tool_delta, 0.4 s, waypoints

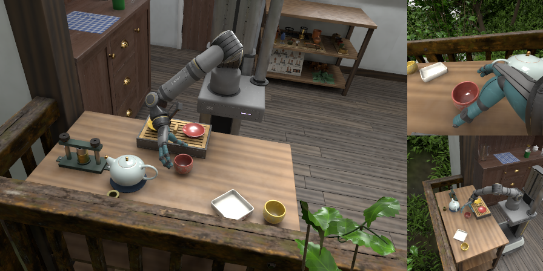R -21 707 798, 70 64 -31, -41 0 -91, 81, tips 13 -21 98, 18 97 99, 3 98 101. Base. Camera 768, 6 61 79, 100 -9 0

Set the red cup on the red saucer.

R493500537t500504502i500492505m500491504 B500500500
